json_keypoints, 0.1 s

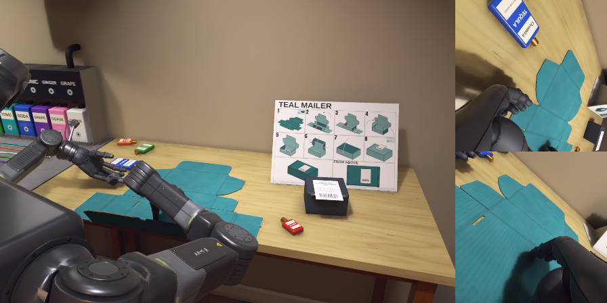R 504 134 18, 8 2 -100, 95 29 9, 96, tips 15 -12 123, 21 101 126, 4 106 125, -13 107 121, -28 104 102. L 559 398 97, 26 -97 -2, -52 -15 84, 83, tips 15 2 125, 21 -96 125, 4 -96 125, -12 -97 121, -28 -97 106. Base. Camera -129 -514 608, 76 51 -40, 55 -84 -2
{"right": {"points": [493.4, 132.0, 137.8, 448.2, 117.4, 13.2, 558.9, 150.7, 23.3], "thumb": [14.5, -12.5, 122.8], "index": [20.9, 101.4, 125.6], "middle": [3.6, 106.2, 125.4], "ring": [-12.5, 106.7, 121.4], "little": [-28.2, 104.1, 102.4]}, "left": {"points": [527.9, 514.1, 98.8, 532.1, 390.3, 139.9, 585.5, 406.1, 53.6], "thumb": [15.3, 2.0, 124.7], "index": [20.8, -95.9, 125.1], "middle": [3.9, -95.6, 125.2], "ring": [-12.3, -96.7, 121.4], "little": [-27.8, -96.7, 106.3]}, "base": [0.0, 0.0, 0.000]}

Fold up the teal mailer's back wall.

{"right": {"points": [471.9, 124.7, 138.5, 446.0, 116.4, 8.0, 553.8, 148.7, 36.1], "thumb": [15.1, -11.9, 123.7], "index": [21.1, 105.3, 124.4], "middle": [3.7, 105.7, 125.4], "little": [-27.6, 103.6, 102.3]}, "left": {"points": [527.4, 512.1, 99.4, 531.4, 388.2, 140.7, 585.1, 404.0, 54.0], "thumb": [15.5, 2.4, 124.6], "index": [20.7, -95.9, 125.0], "middle": [3.9, -95.8, 125.2], "ring": [-12.4, -96.5, 121.4], "little": [-27.8, -96.6, 106.3]}, "base": [0.1, 0.0, 0.000]}
